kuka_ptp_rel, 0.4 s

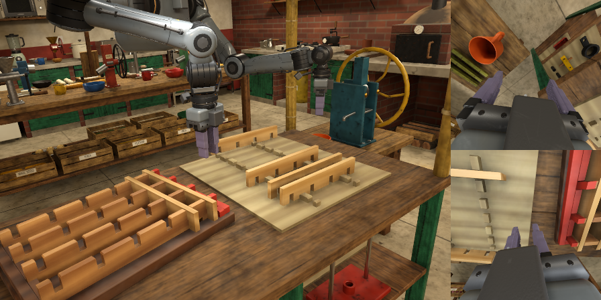R joints 88 84 -107 114 -73 -8 142, 346 -457 100, 0 0 -100, -39 -92 0, 28. L joints 35 -7 -12 67 4 -103 10, 607 117 68, 0 0 -100, 0 -100 0, 94. Torso joints 502. Base. Camera 661 -1262 435, -29 88 -36, 95 29 -6

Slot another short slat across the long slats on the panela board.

R: PTP_REL {A1 -0.84, A2 -14.65, A3 0.19, A4 6.18, A5 -0.75, A6 -2.70, A7 -6.22}
L: PTP_REL {A1 0.02, A2 0.05, A3 -0.18, A4 0.05, A5 0.59, A6 -0.07, A7 -0.46}
